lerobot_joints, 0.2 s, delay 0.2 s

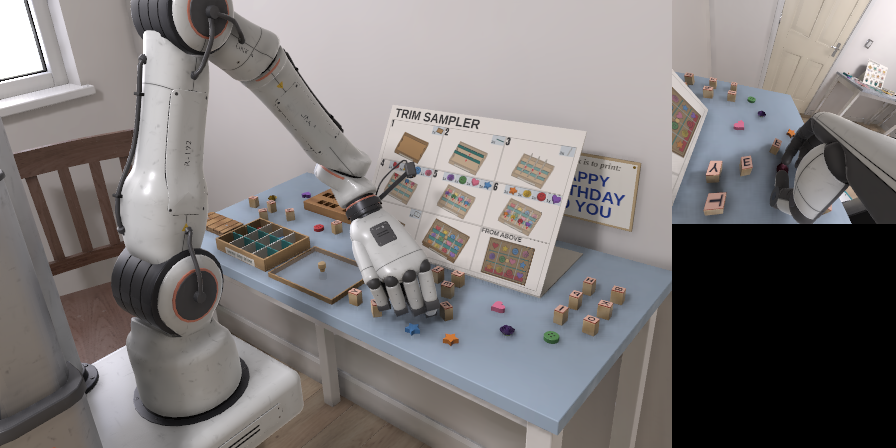R joints -4 11 131 -66 72 140, 448 -138 3, 19 -15 -97, -50 -87 4, 3, tips 25 47 154, 26 82 157, 9 61 102, -14 57 91, -30 56 82. Torso joints 418. Base. Camera -289 -693 623, 63 64 -43, 68 -73 -8
{"j1.pos": -4.0, "j2.pos": 11.1, "j3.pos": 131.4, "j4.pos": -66.1, "j5.pos": 72.3, "j6.pos": 139.9, "grip.pos": 2, "thumb_x.pos": 24.5, "thumb_y.pos": 47.2, "thumb_z.pos": 154.3, "index_x.pos": 25.6, "index_y.pos": 81.6, "index_z.pos": 156.7, "middle_x.pos": 9.0, "middle_y.pos": 61.3, "middle_z.pos": 101.9, "ring_x.pos": -13.9, "ring_y.pos": 56.9, "ring_z.pos": 91.0, "little_x.pos": -30.0, "little_y.pos": 55.9, "little_z.pos": 81.7, "t1.pos": 417.9, "forward.pos": 0.0, "left.pos": 0.0, "turn_left.pos": 0.0}

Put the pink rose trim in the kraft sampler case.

{"j1.pos": -3.9, "j2.pos": 10.4, "j3.pos": 131.2, "j4.pos": -66.1, "j5.pos": 73.0, "j6.pos": 138.9, "grip.pos": 0, "thumb_x.pos": 24.5, "thumb_y.pos": 52.2, "thumb_z.pos": 153.3, "index_x.pos": 26.4, "index_y.pos": 77.2, "index_z.pos": 154.7, "middle_x.pos": 9.1, "middle_y.pos": 61.2, "middle_z.pos": 95.1, "ring_x.pos": -13.8, "ring_y.pos": 57.3, "ring_z.pos": 84.7, "little_x.pos": -29.3, "little_y.pos": 57.5, "little_z.pos": 76.6, "t1.pos": 417.9, "forward.pos": 0.2, "left.pos": 0.1, "turn_left.pos": 0.0}
